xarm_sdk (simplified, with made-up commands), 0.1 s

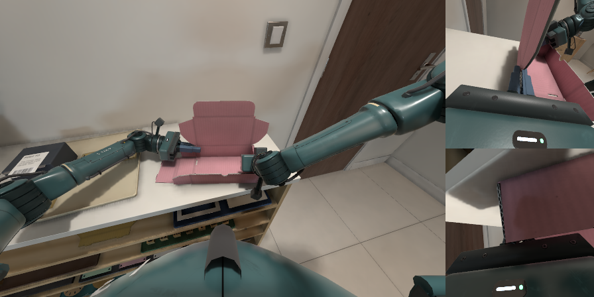R 484 -110 28, 74 0 -68, 0 100 1, 10. L 525 92 45, 0 -99 -15, -100 0 2, 3. Base. Head 0 43. Camera 111 -1 432, 73 0 -68, 0 -100 0
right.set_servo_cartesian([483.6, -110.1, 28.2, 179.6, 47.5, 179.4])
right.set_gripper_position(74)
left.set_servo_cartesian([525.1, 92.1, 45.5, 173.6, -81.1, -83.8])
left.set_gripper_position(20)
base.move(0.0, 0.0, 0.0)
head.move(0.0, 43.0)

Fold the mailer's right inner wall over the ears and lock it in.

right.set_servo_cartesian([485.5, -108.6, 28.2, 180.3, 47.7, 179.0])
right.set_gripper_position(0)
left.set_servo_cartesian([523.2, 91.4, 39.6, 171.3, -80.5, -82.3])
left.set_gripper_position(145)
base.move(0.0, 0.2, 0.0)
head.move(0.1, 43.0)
